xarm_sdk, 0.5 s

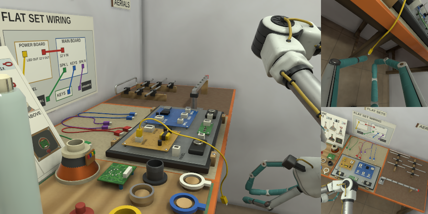R 508 63 652, 68 -38 -63, -26 -93 28, 16, tips 0 -29 200, 6 3 199, -6 3 200. Base. Camera 539 671 1042, 32 -90 -29, -94 -34 1
arm.set_servo_cartesian([507.8, 62.8, 652.2, 156.0, -46.6, 2.4])
arm.set_gripper_position(76)
arm.move_thumb(0.0, -29.2, 200.0)
arm.move_index(6.0, 2.7, 199.3)
arm.move_middle(-6.1, 3.4, 199.8)
base.move(0.0, 0.0, 0.0)

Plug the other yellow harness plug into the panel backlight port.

arm.set_servo_cartesian([526.7, 61.5, 642.8, 155.8, -47.4, 0.8])
arm.set_gripper_position(75)
arm.move_index(6.1, 2.2, 199.1)
arm.move_middle(-5.7, 3.3, 199.7)
base.move(0.1, 0.0, 0.0)
